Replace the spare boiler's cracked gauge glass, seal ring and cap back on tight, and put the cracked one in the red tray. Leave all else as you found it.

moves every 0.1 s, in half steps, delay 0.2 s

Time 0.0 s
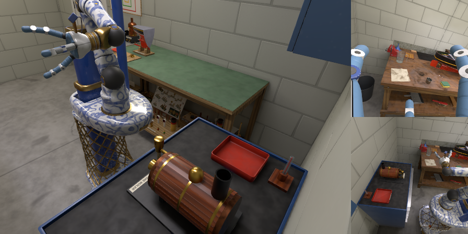C535 R402554406428506431435526571142t500418647i571541647m429541647e402534515

hold
R500494500
R500482500e500482500
R500466500e500464500
R500454500e500456500
R500448500e500458502
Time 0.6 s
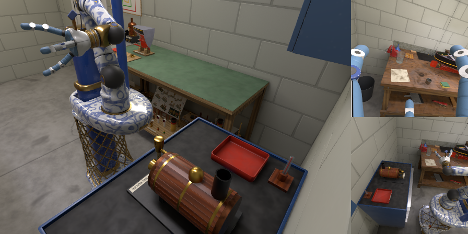C535 R402550406428506431435526571142t500418647i571541647m429541647e402530515

R500452500e500458500
R500456500e500458500
R500458500e500458500
R500468500e500458498
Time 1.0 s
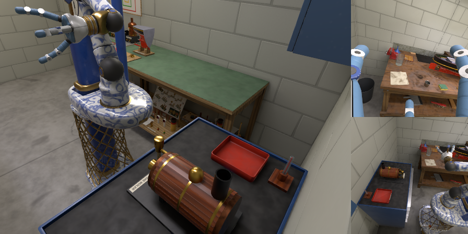C535 R402539406428507431435526571142t500418647i571541647m429541647e402521515

R500482500e502466496
hold
hold
hold
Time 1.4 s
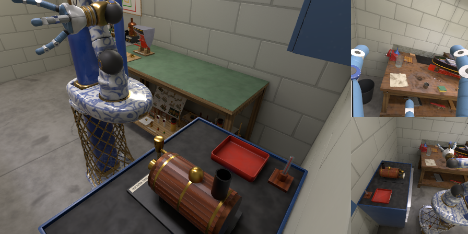C535 R402534406428506431435526571142t500418647i571541647m429541647e402514515

hold
hold
B503500500
B511501500
B521502500
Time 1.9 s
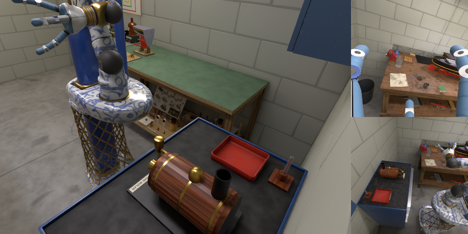C535 R402534406428506431435526571142t500418647i571541647m429541647e402514515

B531502500
B538502500
B542503500
B543503500
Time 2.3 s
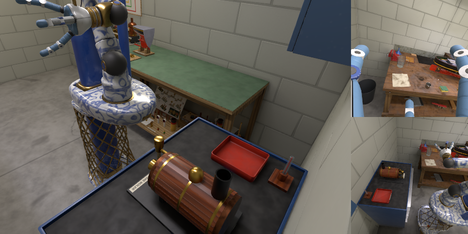C535 R410534400428506431435526571142t500418647i571541647m429541647e412514507

B541503500
B536503500
B529502500
B520501500
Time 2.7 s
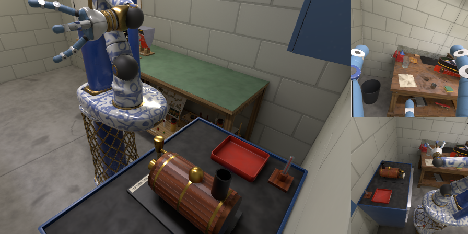C535 R425534388428506431435526571142t500418647i571541647m429541647e427514496

B509501500
hold
hold
hold
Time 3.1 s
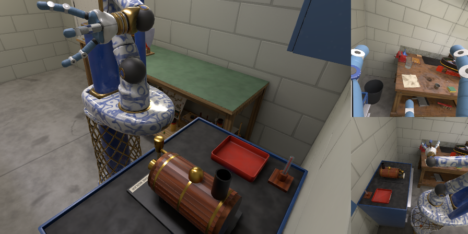C535 R431534384428506431435526571142t500418647i571541647m429541647e431514493

hold
hold
R500500500
hold
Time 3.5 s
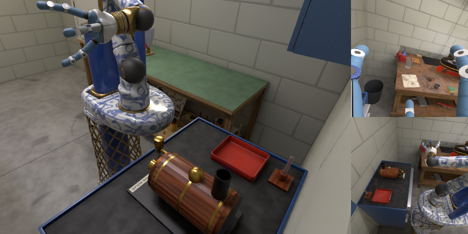C535 R431534384428506431435526571142t500418647i571541647m429541647e431514493

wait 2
E502506
E510527
E521556
E530582
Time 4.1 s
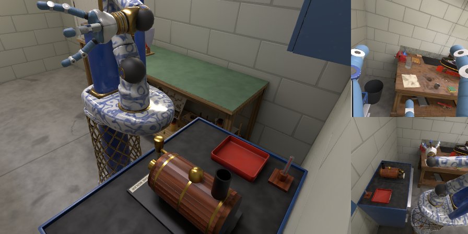C535 R431534384428506431435526571142t500418647i571541647m429541647e431514493

E534591
E528577
hold
hold
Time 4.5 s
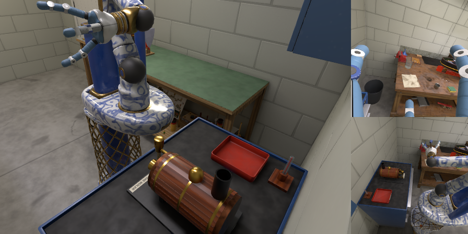C535 R431534384428506431435526571142t500418647i571541647m429541647e431514493

hold
hold
hold
hold
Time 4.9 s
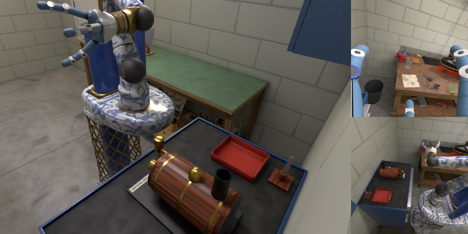C535 R431534384428506431435526571142t500418647i571541647m429541647e431514493

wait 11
R500502500499500498500
R500508500496502491500
R501514498493502481500
R502522499487504472500e508498502
R502528499484506462500e512498503
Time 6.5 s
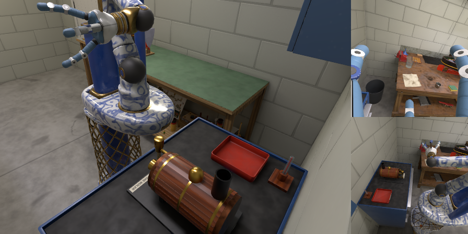C535 R431535384428508431436529571142t500418647i571541647m429541647e431514493

R507532498479508455500e510496501
R509538498476512445500e510496501
R510544501473516439500e510496501
R516550502469520431500e513496499
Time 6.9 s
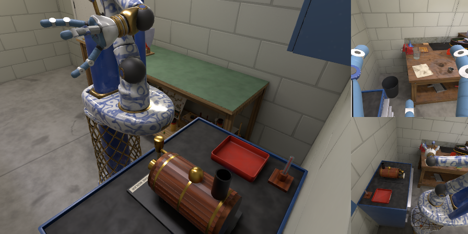C535 R432542384429519433450554568142t500418647i571541647m429541647e433513493

R520552502467526426500e515494500
R524552503464532421500e515494498
R530552504462540415500e515494498
R536552504463546411500e516494496
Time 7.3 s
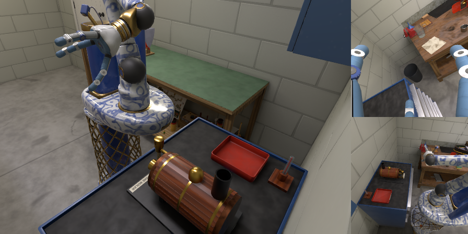C535 R436555384435542437504585552142t500418647i571541647m429541647e437512493

R543550504463554409500e516496494
R549546503463560409500e516496494
R552542500466566407500e518494495
R556536499468572408500e516494494
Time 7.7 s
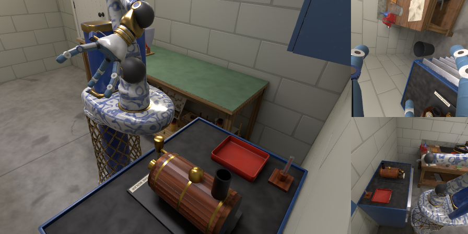C535 R445567385449564443572568512142t500418647i571541647m429541647e441511492

R559528498471576409500
R559522496475578410500
R558516491479578413500
R559510489484580415500
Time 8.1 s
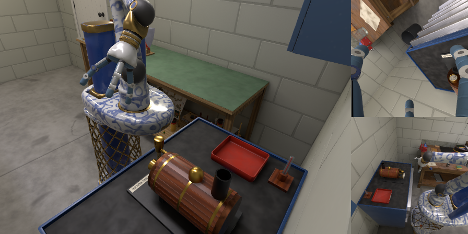C535 R456574385467578448591512460142t500418647i571541647m429541647e444510491

R556504486488578418500
R552500485490574425500e508496492
R548494484495572430500e505496491
R542492483497566435500e506498493
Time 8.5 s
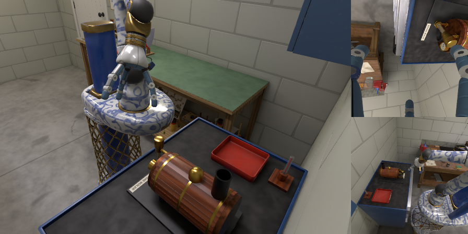C535 R470577383489586450541458419142t500418647i571541647m429541647e448509489

R536490483500560440500e507498496
R531488486500554446500e505498495
R527490487500546454500
R522492487502538461500
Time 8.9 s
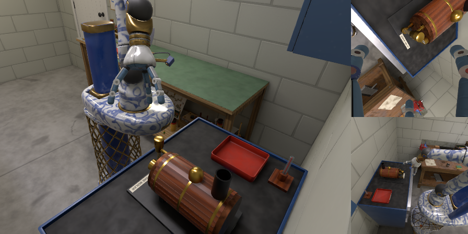C535 R481575379508585448465454419142t500418647i571541647m429541647e450508487

R515492490502530469500
R510492493502520480500
R507494496501512488500
hold
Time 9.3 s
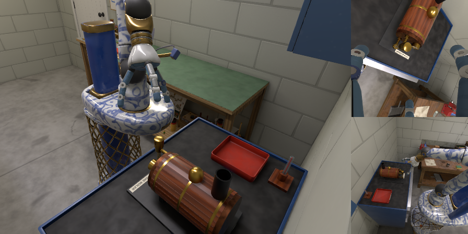C535 R486573376516583446434468432142t500418647i571541647m429541647e452507487

hold
R500500500498500499500
hold
Rt500501500i499500500m501500500
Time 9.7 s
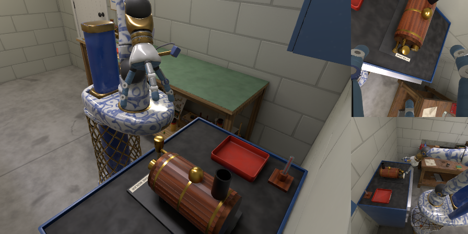C535 R486573376517582445430471435142t500418647i571541647m429541647e452507487

R501504496502500501500t500507500i494497500m506497500
R503510488504502499500t500512500i490494500m510494500
R506512485507504498500t500511500i491494500m509494500
R506512485511506499500t500509500i491495500m509495500
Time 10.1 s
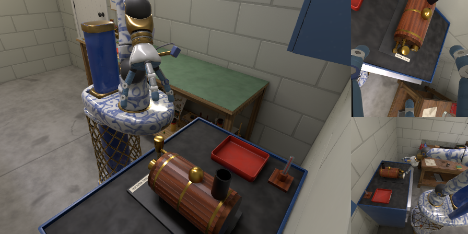C535 R487573375517582446430472435139t500423647i567539647m433539647e452507485

R508512488514506502500t500506500i491495500m509495500
R508512486516506502500t500505500i491495500m509495500
R506514485518508501500t500505500i491495500m509495500
R506514485520508502500t500506500i491495500m509495500
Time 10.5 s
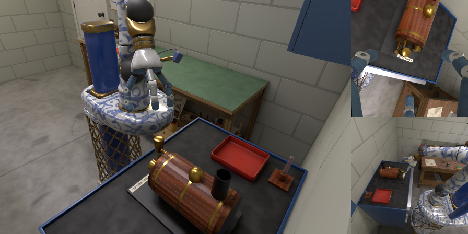C535 R488576373515586451427477436115t500434647i556533647m444533647e454505479

R506512485522508504500t500507500i491495500m509495500
R506512485522510504500t500508500i490494500m510494500
R506514485522510504500t500508500i490494497m510494497
R506514487524510505500t500508499i490494492m510494492
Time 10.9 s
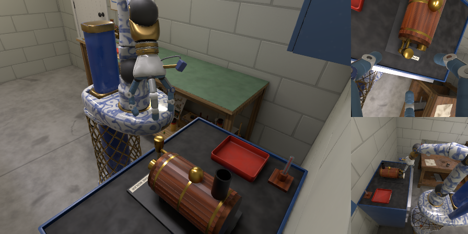C535 R489579370511593465424485437094t500441647i546527647m454527647e458504468

R508514486522510504500t500508499i490494488m510494488
R508514486522510504500t500509498i491495489m509495489
R506514487520510503500t500511493i496498494m504498494
R506516487517510505500t500512490i497498497m503498497
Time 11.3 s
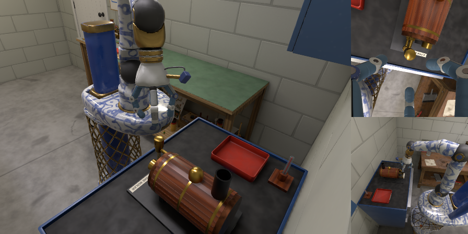C535 R491583367505598482418494442063t500452646i531518637m469518637e462505452

R505516489515508504500t500512490i500500499m500500499
R505516489513508504500t500513496i490494494m510494494
R505516491510508503500t500498501i500500499m500500499
R505516491506508502500t500498498
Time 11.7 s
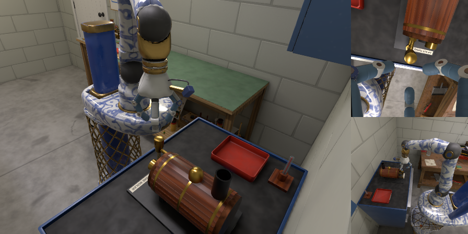C535 R492586365502600494415498447049t500466637i527516633m473516633e464506443

R505518491504508501500t500502497i496498499m504498499
R504518493502508501500t500498500i502501501m498501501
R502518494500506500500t500500498
R501518498500506500500
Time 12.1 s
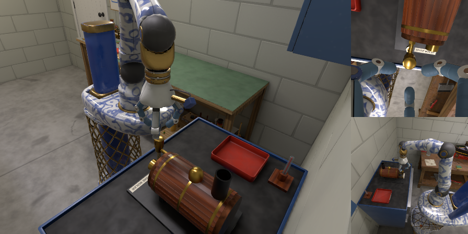C535 R493590362500600500412500453040t500470634i523514631m477514631e467508437

R501512498t500501498i502501501m498501501
hold
R500500500
hold
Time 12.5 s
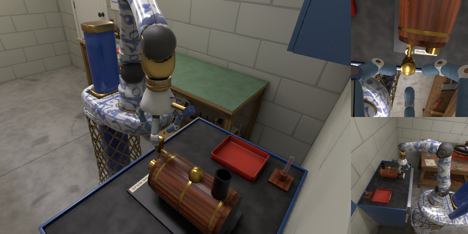C535 R493593362500600500410500456046t500469633i526515632m474515632e467509435

Ri499499500m501499500
R501512502t500504500i496498500m504498500
R501530504
R501534502i496498500m504498500
R501528502t500505500i496497500m504497500
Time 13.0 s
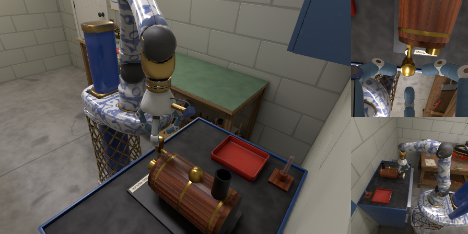C535 R493595362500600500410500456042t500471633i525514633m475514633e467509435

R499518502t500505500i496497500m504497500
Ri496497500m504498500
R500500500t500503500i496498500m504498500
Rt500503500i496498500m504498500
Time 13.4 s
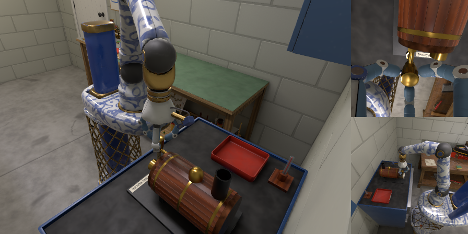C535 R493601363500600500410500456032t500476633i521512633m479512633e468509434

Rt500503500i498499500m504498500
Rt500504500i500500499m501500500
Rt500500499i498499499m501499499
Rt500505496i491495494m508495494
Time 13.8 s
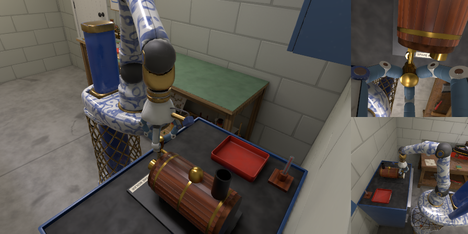C535 R493601363500600500410500456024t500480633i518510633m483510633e468509434

Rt500509493i484491489m515491489
R500498500500466500500t500512492i482490486m518490486
R502498501500420500500i483490488m517490488
R502498501500396500500t500511493m517491488
R501496502501390498500
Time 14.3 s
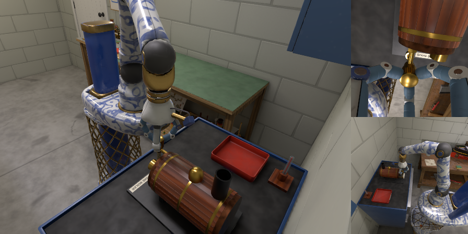C535 R493601362500600500420500440022t500481632i516510632m484509632e467509434

R501498502501388498500
R501498502501390498500
R499498502500390500500
R499498502500388500500
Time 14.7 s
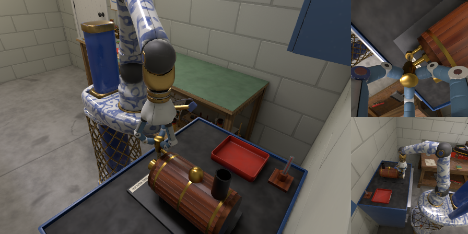C535 R493601362500600500491500400022t500481632i516510632m484509632e466509433

R499498502500388500500
R499498502500390500500
R499498502500390500500
R499498502502388501500
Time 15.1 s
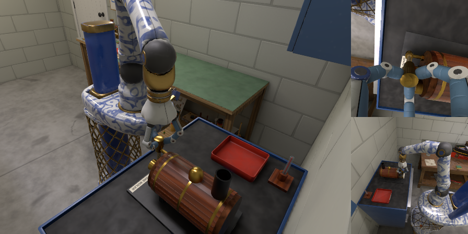C535 R494601362500600499561500421022t500481632i516510632m484509632e464509433

R499498502502390501500
R499498502500390500500e483502495
R498498501500388500500
R498498501500390500500
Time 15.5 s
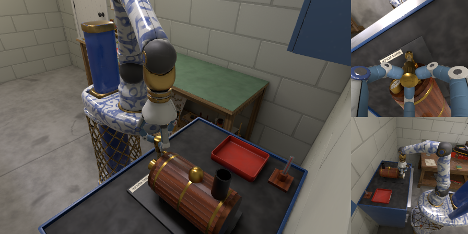C535 R494601362500600500600500504022t500481632i516509632m484509632e462510432

R498498501500388500500
R498498501500388500500
R498498499500388500500
R498498499500390500500
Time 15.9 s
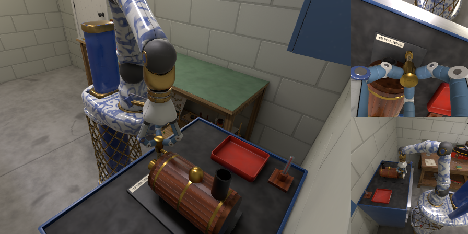C535 R494601363500600500563500578022t500481632i516510632m484509632e459510431

R498498499498424499500
R498498499498468499500m518492487
hold
hold
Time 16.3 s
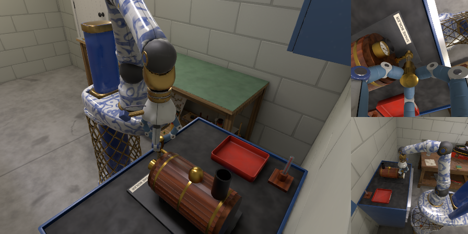C535 R494601363500600500504500600022t500481632i516510632m484509632e457510430

Rt500507495i489493492m512494492
R498498499500504500500t500502499i497498498m503498498
R498498499500510500500t500499500i501500500m499500500
R500498500500524500500t500498500i501501500m499501500
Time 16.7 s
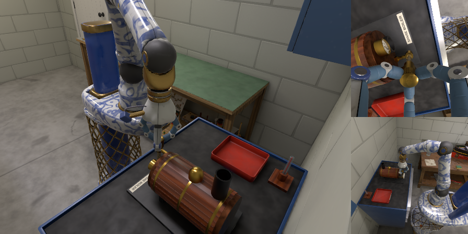C535 R494601363500600500502500600022t500481632i516509632m484509632e457510430

R500498500500560500500t500498500i502501500m499501500
R500500500500592500500t500498500i502501500m498501500
R500500500500608500500t500495500i504503500m495502500
R500500500500610500500i504502500
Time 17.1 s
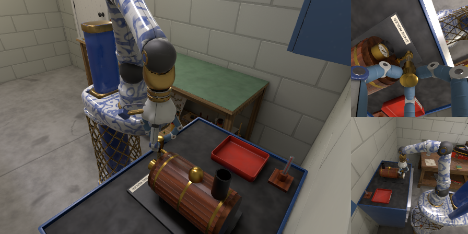C535 R493600363500600500525500597026t500478632i518510633m482511633e458510431

R500498500500608500500t500497500i503502500
R500498500500610500500m499501500
R500500500500610500500
R500500500502610501500t500501500
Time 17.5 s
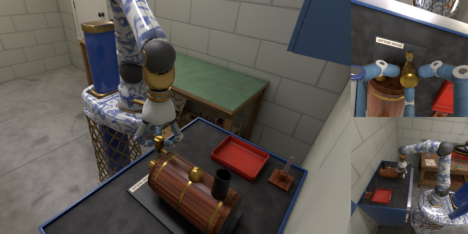C535 R493600363500600500588500547035t500474632i522513633m478513633e461510432

R500500500502610501500
R500500500500608500500
R500500500500608500500
R500500500500610500500e502500501
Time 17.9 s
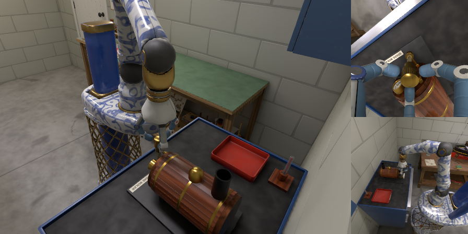C535 R493600363500600500594500465036t500474632i522513633m478513633e463510433

R500500500500610500500
R500500500500610500500
R502498501502610501500
R500498500502610501500
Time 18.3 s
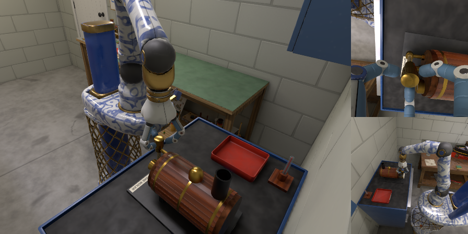C535 R493600363500600500527500404035t500475632i522513633m478513633e465509434

R498500499499610502500
R500500500499610502500
R500500500500608500500
R500500500500610500500
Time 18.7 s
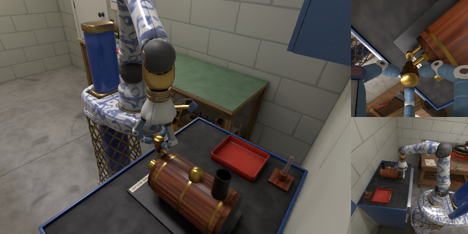C535 R493600363500600500455500411035t500475632i522513633m478513633e467509434

R500498500500610500500
R500498500500610500500
R500500500499608502500
R500500500499608502500
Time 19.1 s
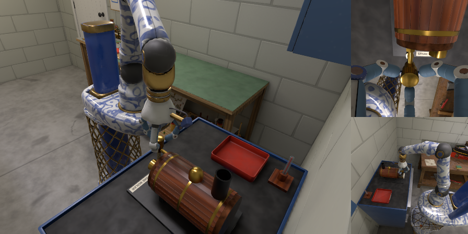C535 R493600363500600500401500484035t500475632i522513633m478513633e469509435

R500500500500610500500
R500500500500604500500
R500500500500564500500
hold
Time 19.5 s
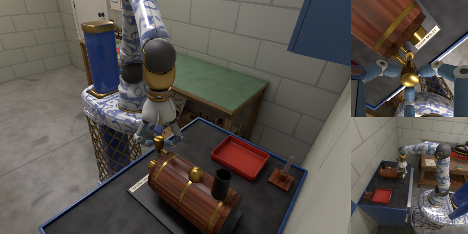C535 R493600363500600500416500554035t500475632i522513633m478513633e471509435

hold
hold
Rt500505500i496497500m505497500
hold
Ri496497500
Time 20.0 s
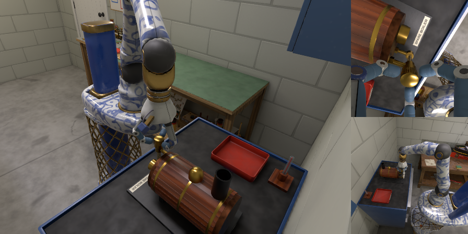C535 R493600363500600500434500575035t500475632i522513633m478513633e471509436

Rt500503501i495498500m505497500
Rt500498500i495498500m505497500
R500500500500498500500t500499499i498499498m502499498
R500500500500492500500t500503497i494496495m506496495e493500496
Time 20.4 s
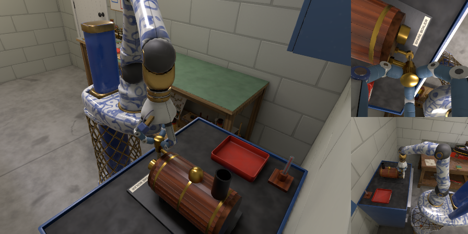C535 R493600363500600500434500575024t500480633i518510633m483510633e471509436

R500500500500480500500t500508496i489494492m511494492
R501498498500444500500t500508495i488493491m512493491
R501498498500408500500t500507496i489493492m512494492
R500496500500394500500
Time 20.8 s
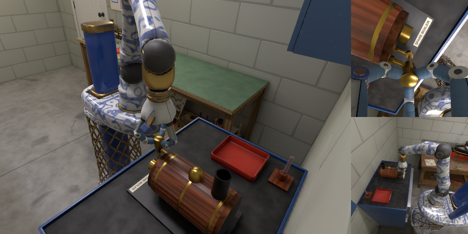C535 R493601363500600500425500566022t500480631i516510632m484509632e470509435

R502496501500392500500
R502496501501388498500
R502496501501388498500
R502496501498390499500
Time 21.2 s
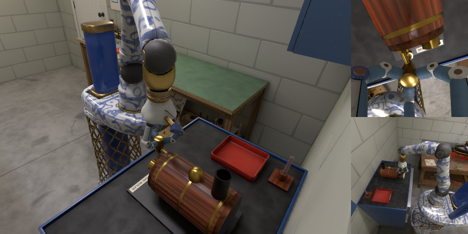C535 R493601362500600500402500481022t500480631i516510632m484509632e469509434

R502496501498390499500
R501496502501390498500
R501496502502390499500
R501496502500390500500
